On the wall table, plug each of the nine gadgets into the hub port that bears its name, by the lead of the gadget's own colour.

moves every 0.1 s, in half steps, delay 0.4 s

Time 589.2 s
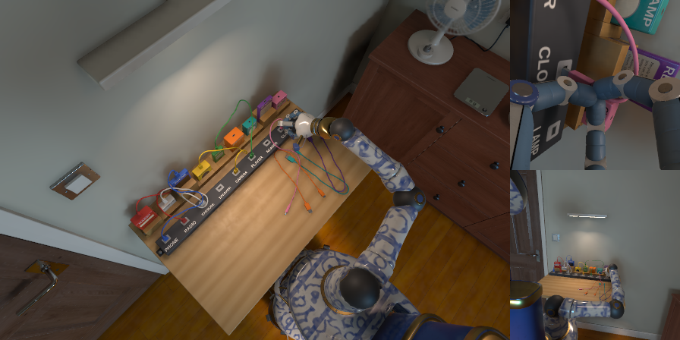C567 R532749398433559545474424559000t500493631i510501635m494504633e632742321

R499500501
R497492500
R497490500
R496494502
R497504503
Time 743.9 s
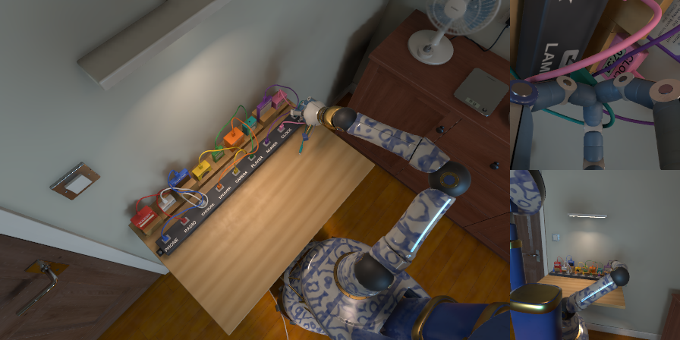C567 R547746411454567559456426551000t500493631i508503633m492503634e634690319

hold
hold
hold
hold
hold
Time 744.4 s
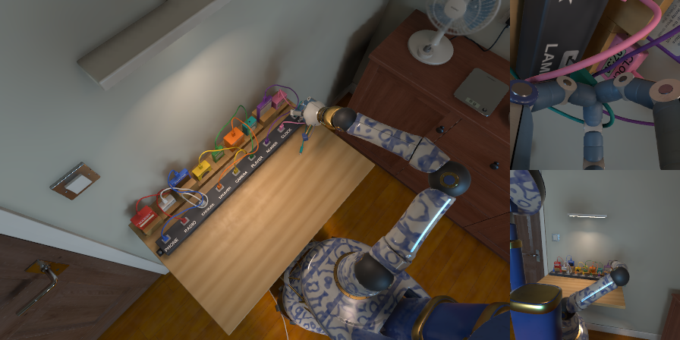C567 R547746411454567559456426551000t500493631i508503633m492503634e634690319

hold
R497506506
R496510510500498500500
R496510510
R499506507
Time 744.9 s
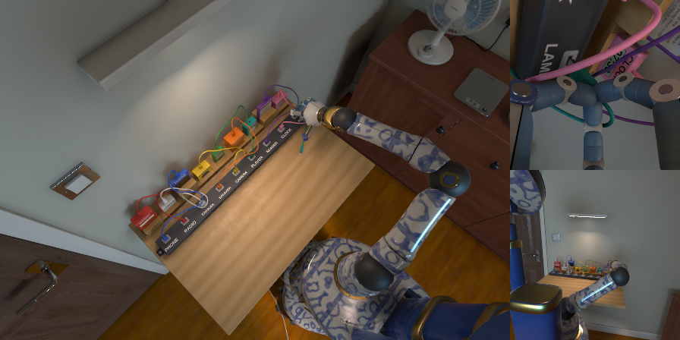C567 R547746411454567559456426551000t500493631i508503633m492503634e634690319

R499504507
R500504508
R500506506
R500506500
R499510499
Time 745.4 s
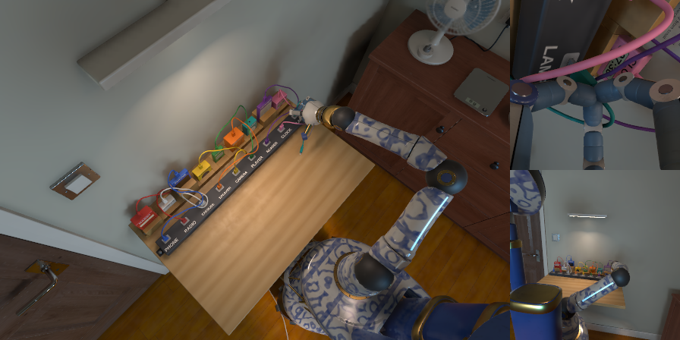C567 R546748413454567558455426550000t500493631i508503633m492503634e633692321

R500512500
R500510500
R500508500499500501500
hold
hold
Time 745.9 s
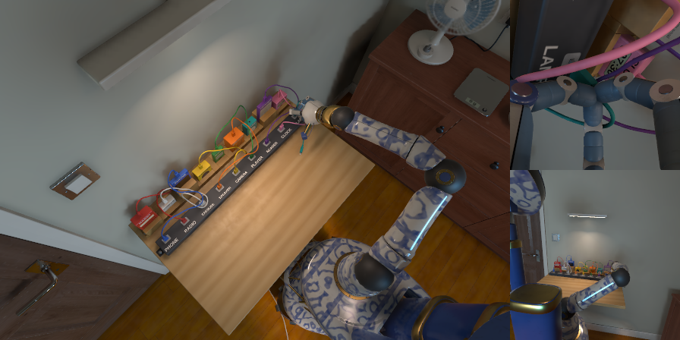C567 R546749413454567558456426550000t500493631i508503633m492503634e633692322

R497514503
R496520504
R497526503
R500530503t500517486i473485470m528485470
hold
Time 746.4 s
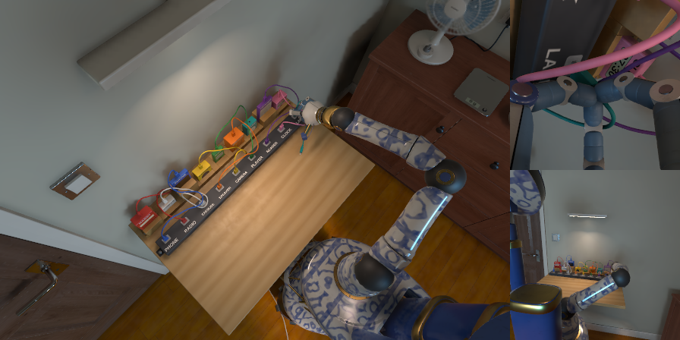C567 R546750413453567558456425550000t500493631i508503633m492503634e633692322

R500522503499500499500
Ri473483470
R499518504
hold
R499520504
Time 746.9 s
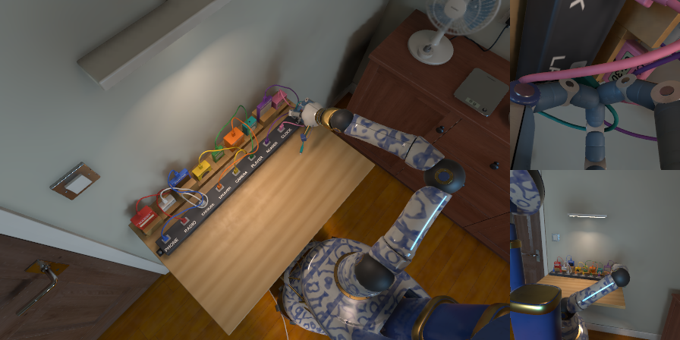C567 R546752413453566558456425550000t500495630i507506634m492505634e633692322

R497522506
R497524509
hold
R497524506
R500524503
R499524504
hold
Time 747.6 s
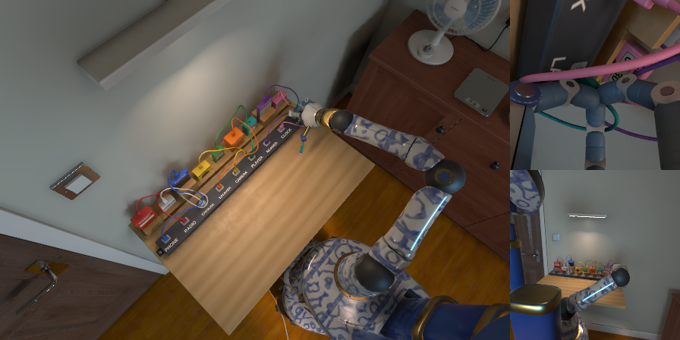C567 R546752413453566559456425549000t500496630i508506634m492505634e633692322

R499524507
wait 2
R500522508
R502520510
R503522511
R505522513
R505524513
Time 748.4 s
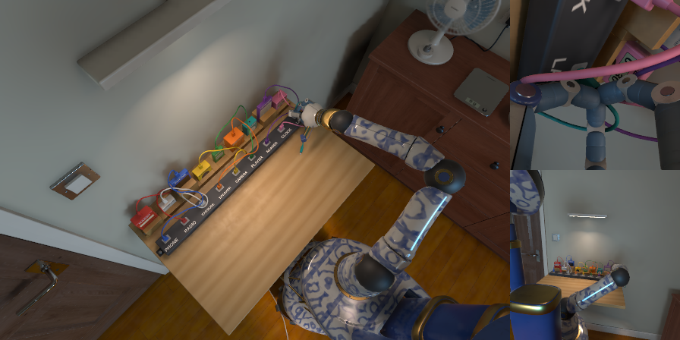C567 R546752413453566559456425549000t500496630i508506634m492506634e633692322

hold
R502524510
hold
hold
R496524510
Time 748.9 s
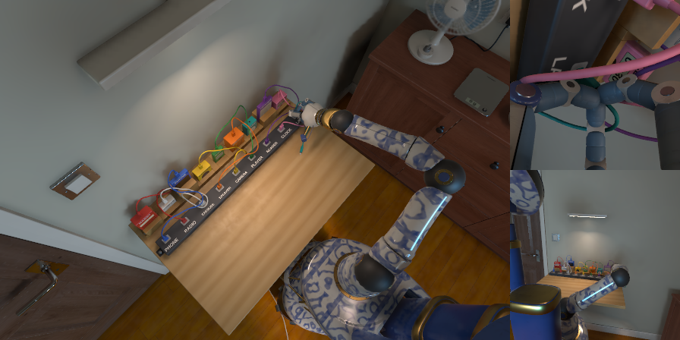C567 R546752413453566559456425549000t500496630i508506634m492506634e633693322

R493524510
R492524509
R490526507e496512513
R493526504
R496526502
R500526500
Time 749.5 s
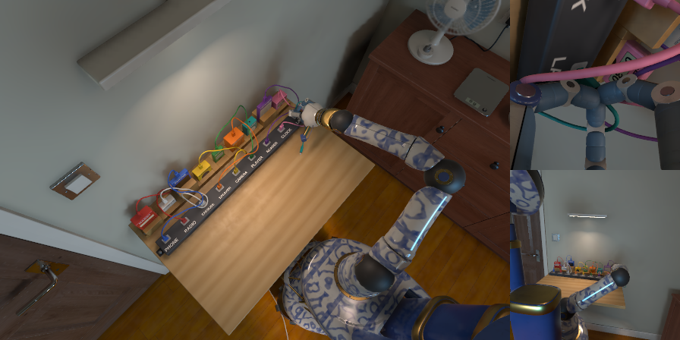C567 R546752413453566559456425549000t500496630i508506634m492506634e632692322

R504526501
R506524503
R504524504
R499524507m528482469
R496522510
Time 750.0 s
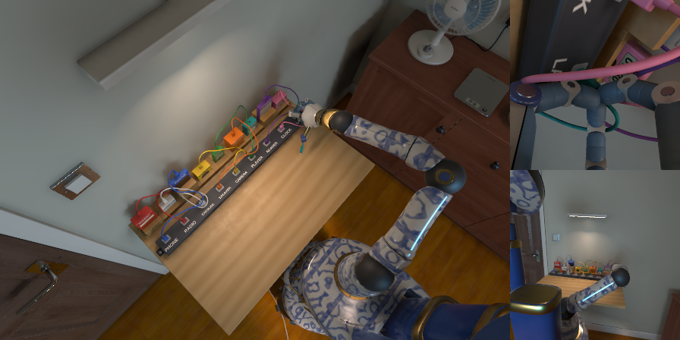C567 R546752413453566559456425549000t500497630i508507634m492506634e633692322

hold
hold
hold
R499522504
R500524503
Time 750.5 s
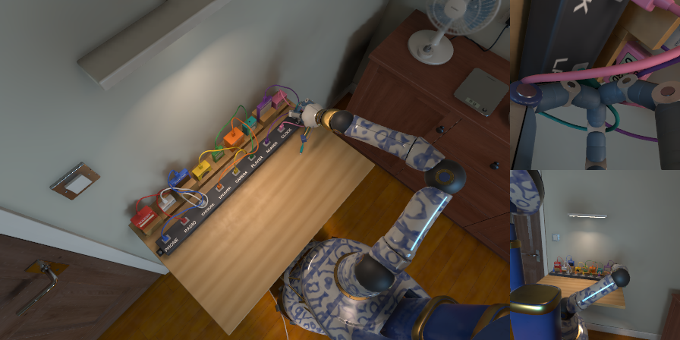C567 R546752413453566559456425549000t500497630i508507634m492506634e633693322

R500524500
hold
R500524500
hold
hold
R499522499
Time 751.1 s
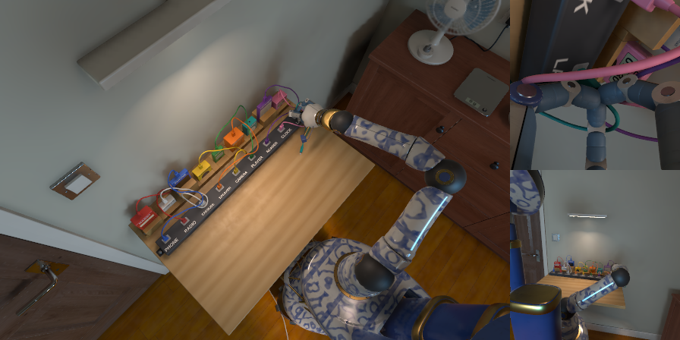C567 R546752413453566559456425549000t500497630i508507634m492506634e633692322

R497522497
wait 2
R499516499
R499508501
R499500501i472481469
R500494500t500515486
hold
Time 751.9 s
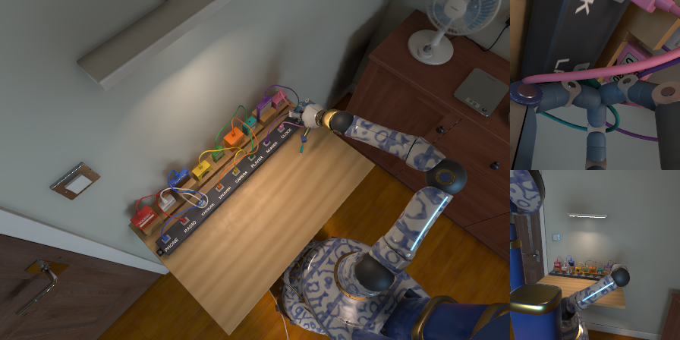C567 R547752413453566559456425549000t500497630i507507634m492506634e633692321

hold
Rt500517484m529484468
hold
R500498500
Rm529484467
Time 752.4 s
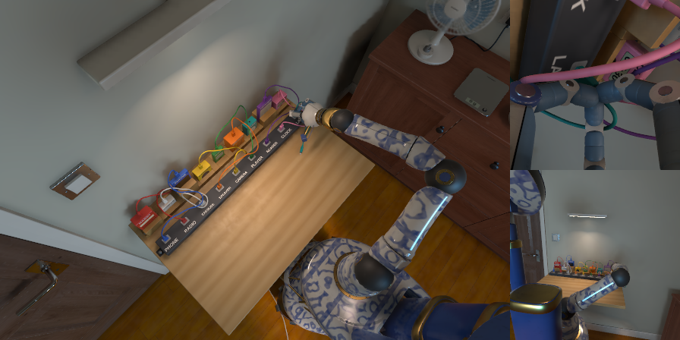C567 R547751413454567558456426550000t500495632i507504635m492504635e633692321

R500496500
R500496500
hold
R500496500
hold
Rm529485468
R500498500t500510490i481489478m520490478
R500500500t500493498i500501492m501501492
R501502499t500481501i515510497m486510497
R504498496t500478503i518512499m483513499
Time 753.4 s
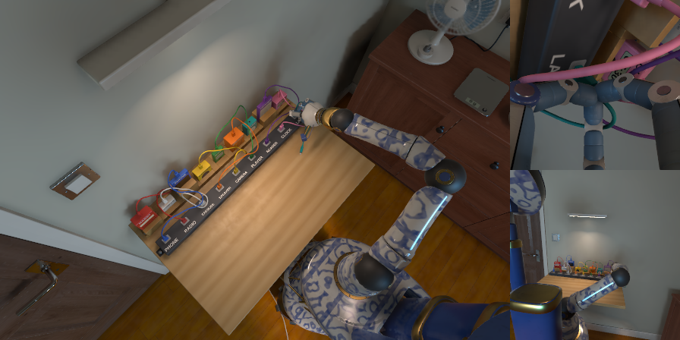C567 R546751413454567558456426550000t500494632i507503635m492503635e633692321

R512484479t500483504i518511502m482512502
R520470459493502499500t500493501i509505501m491506501
R524464434467514488500i502501500m497501500e504472470
R520470419440528479500t500500499m501500500e471468489
R508484411423538471500e432466510
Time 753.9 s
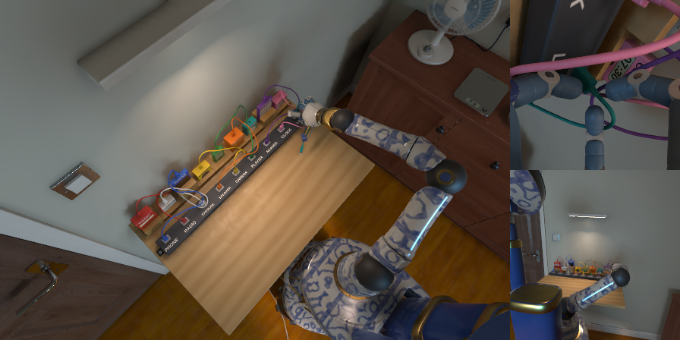C567 R547750411453567558456426550035t500473633i522513632m478513632e634691320

R501496412423540465500e409476529
R496512421431538465500
R494526434444534466500
R495534453463524475500
R497536472480514483500
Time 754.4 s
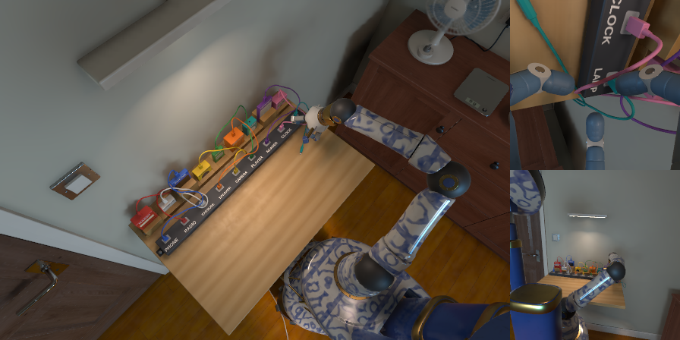C567 R552745390479594527464467587040t500472633i524514632m476514632e624683318

R501524487491506492500
hold
hold
hold
R497506506501484501500t500505500i496498501m504497500
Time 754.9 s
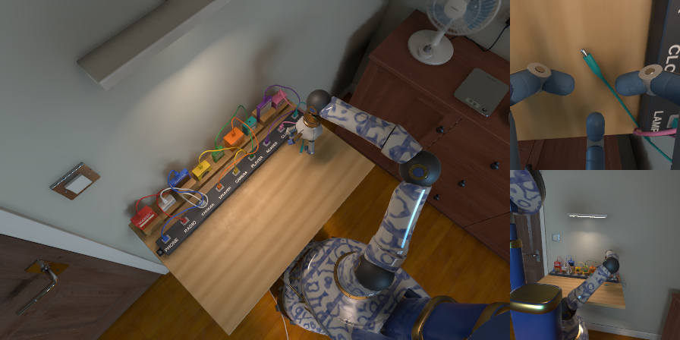C567 R552752379500600500479500598040t500472633i524514632m476514632e612684324

R496512513502464504500e513522515
R497518511504438507500t500505500m504497500e526530519
R500520508509416508500t500503500i495497500m504497500e536530515
R500520503511414508500t500503500e536528512
R500520503510424507500t500498500i499499500m501500500e531528511
R499522501507446504500t500504497i493496495m507496496e521524509
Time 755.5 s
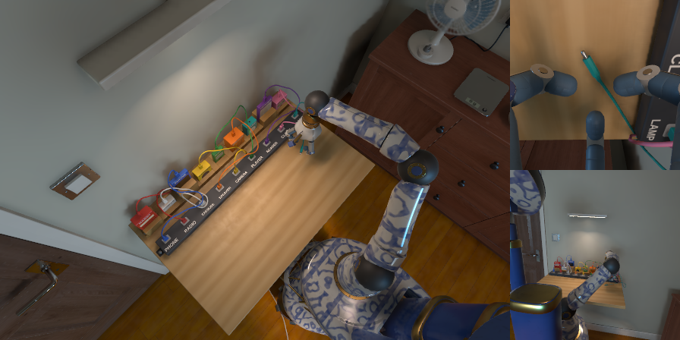C567 R551754381498600501462499593032t500476633i521512633m479512632e614688327

R499526501504468501500t500501500i499500500m501500500
R499526501t500504498i494497497m505497497
R499526501t500508496i490494494m510494494
R500520500500500500500t500500501i502501502m498501502
R503514500i505503503
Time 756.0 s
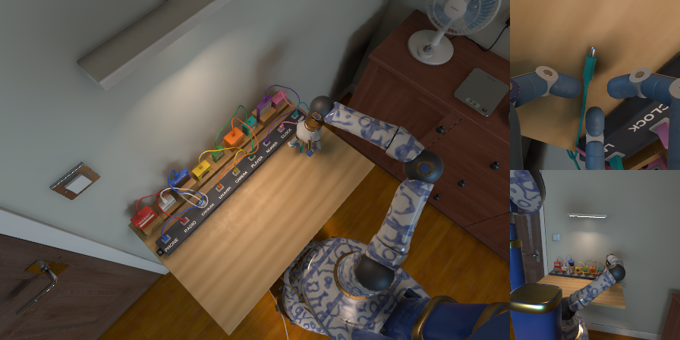C567 R551759381492600504416490553026t500478632i517510632m482510632e621693329

R514506494
R527502487
R534498479
R531496482e532494481
R517486491e518498490
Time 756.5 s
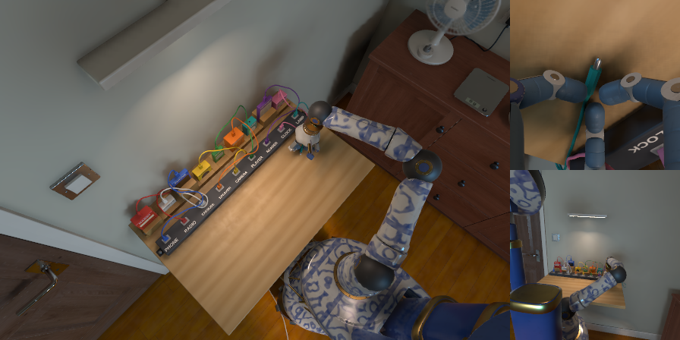C567 R551765382491599505413490548016t500482631i513508631m486508631e621695330

R503478500
R497480503
hold
hold
hold
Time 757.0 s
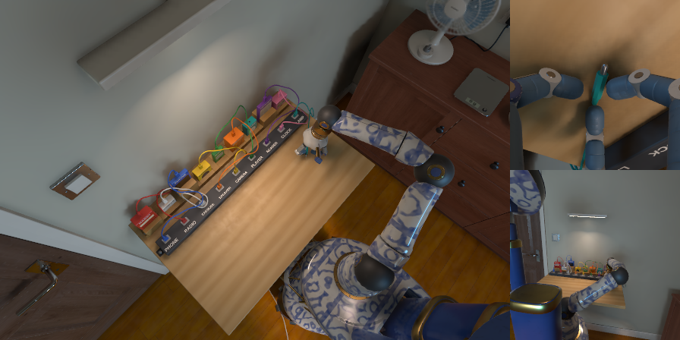C567 R558763378491599505413490548024t500480633i517510633m483510633e628693326

R502494504493514502500t500495500i505502500m495503500
R504486507483530503500t500492500i507504500m493504500
R504486510469552501500
R503492508458568498500e464520532
R503498508452576493500e458528538
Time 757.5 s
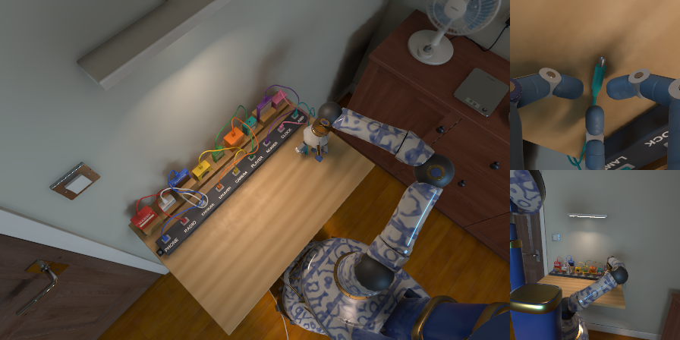C567 R557761379491600504413490549024t500480633i517510633m483510633e627693326

R504498507452578487500e454530536
R502498507450576480500e448536536
R502498507450572477500
R502500507456564474500
R503500506461554474500
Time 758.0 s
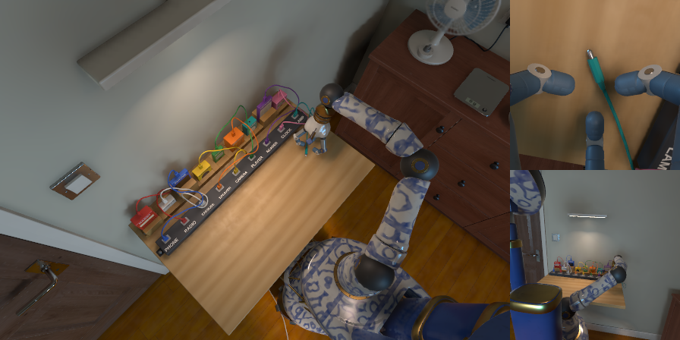C567 R559759380488596474460519589039t500472633i524514633m476514633e618698334

R504500507471538478500
R506500508481522485500
R503500506491510492500
hold
hold
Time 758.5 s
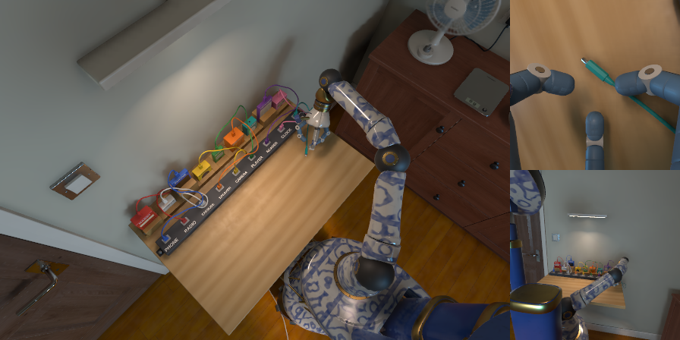C567 R559758381485584448513554583039t500472633i524514633m476514633e607706340

hold
R486506489501486501500t500506500i496497500m505497500
R474512481500474503500
R478516482501480501500i496497500
R493518493t500503500i495498500m505497500
R500516497t500503500i495498500m505497500
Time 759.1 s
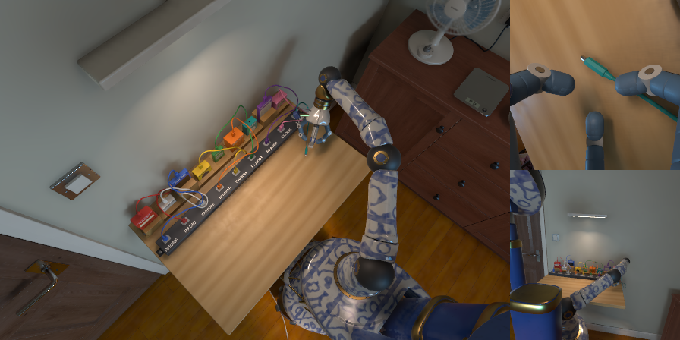C567 R559758381486582444521557579039t500472633i524514633m476514633e602709343

R500514500i495498500m505497500
R501514501t500503500i496497500m505497500
R500514503t500504500i496497500m505497500
R500510503t500504500i496497500m505497500
R500508503t500504500i495498500m505498500
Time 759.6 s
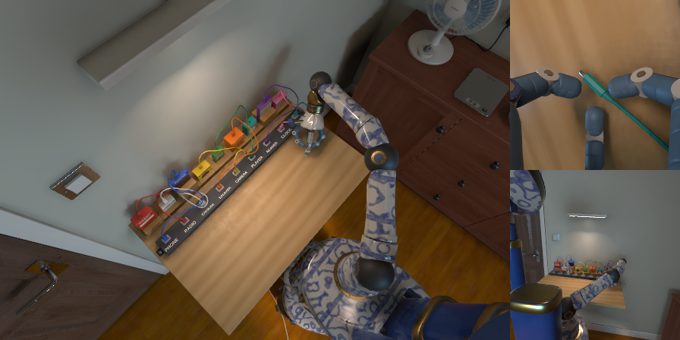C567 R556762379492582444512557581024t500479633i517510633m483509633e601710343

R500508503t500505500i495498500m506498500
R500508503t500505500i495499500m506499500
R502508504t500505500i495499500m506499500
Rt500500499i499501499m502501499
R500508503t500504498i494498496m507498496
